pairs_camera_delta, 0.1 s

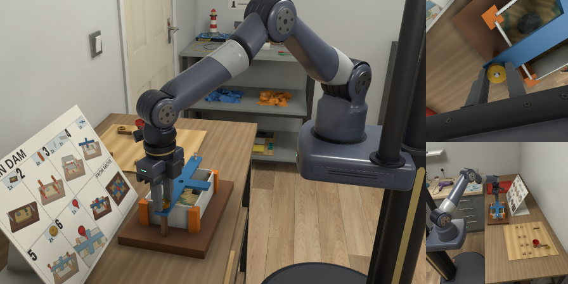R -113 135 982, 0 90 43, 53 -36 77, 27. Base. Camera 1492, 1 -91 -42

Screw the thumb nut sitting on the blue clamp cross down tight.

position x=+0 y=+0 z=+0 rotation rx=+0.1 ry=+24.9 rz=+11.6 grip=-4 | base forward=+0 left=+0 turn_left=+0.0
